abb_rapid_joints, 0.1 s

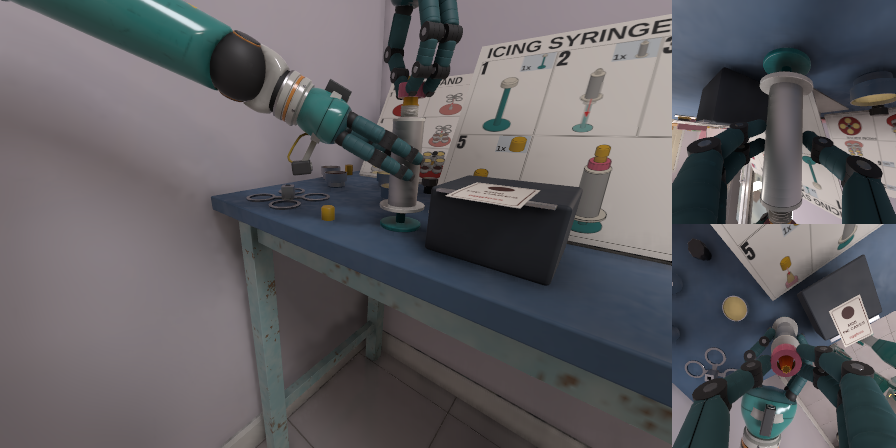R joints 130 30 -76 58 103 -100 -155, 574 21 187, 0 0 -100, -84 -54 0, 24, tips 0 -20 145, 12 21 147, -12 20 146. L joints 113 69 -98 102 -16 19 14, 571 26 92, 22 -85 -48, 97 26 0, 37, tips 0 28 146, 12 -27 147, -12 -26 147. Torso joints 388. Base. Camera 186 22 134, 92 23 -33, 24 -97 0
T_ROB_R: MoveAbsJ [130.2,30.0,-75.8,58.3,103.0,-99.5,-154.6], vmax, fine, tool0;
T_ROB_R: g_MoveTo 23.9;
T_ROB_R: Set_thumb [0.0,-20.2,145.2];
T_ROB_R: Set_index [11.5,21.3,146.5];
T_ROB_R: Set_middle [-11.5,20.3,146.5];
T_ROB_L: MoveAbsJ [113.1,69.0,-98.5,101.7,-16.4,19.0,13.7], vmax, fine, tool0;
T_ROB_L: g_MoveTo 37.2;
T_ROB_L: Set_thumb [0.0,27.6,146.2];
T_ROB_L: Set_index [11.5,-27.0,146.8];
T_ROB_L: Set_middle [-11.5,-26.3,147.0];
Set_torso [387.9];
Set_base [0.0,0.0,0.0];

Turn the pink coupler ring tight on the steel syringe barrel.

T_ROB_R: g_MoveTo 9.2;
T_ROB_R: Set_thumb [0.0,-2.3,138.3];
T_ROB_R: Set_index [11.5,5.8,141.6];
T_ROB_R: Set_middle [-11.5,5.6,141.6];
T_ROB_L: g_MoveTo 22.2;
T_ROB_L: Set_thumb [0.0,19.6,143.2];
T_ROB_L: Set_index [11.5,-22.0,144.8];
T_ROB_L: Set_middle [-11.5,-21.3,145.0];
Set_base [-0.1,0.0,0.0];
